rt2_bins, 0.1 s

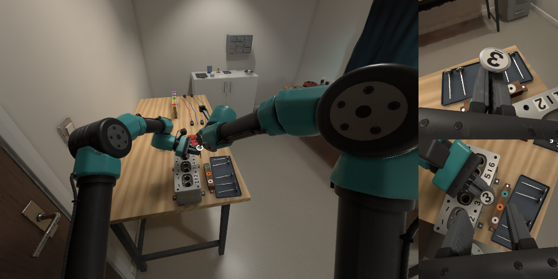R 652 15 312, 53 33 -78, 62 -78 10, 45. L 701 50 201, -9 -95 -31, -93 19 -31, 5. Camera 58 -1 737, 81 -1 -59, -1 -100 0

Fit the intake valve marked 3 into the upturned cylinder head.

0 131 134 124 123 129 133 132 127 131 131 130 132 120 255
